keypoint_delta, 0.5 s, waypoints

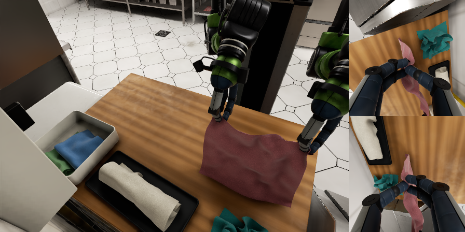R 85 382 355, -8 97 -24, 55 24 80, 0, tips 0 -6 141, 12 6 144, -12 6 144. L 253 382 257, -15 97 -19, -79 -24 -57, 0, tips 0 5 142, 12 -6 144, -12 -6 144. Base. Camera 600, -5 72 69, 100 7 0

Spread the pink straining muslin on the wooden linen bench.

R464437506487493486487497485t500516491i500487494m500486493 L472438504491492481490495481t500482490i500514493m500516493 B500500500
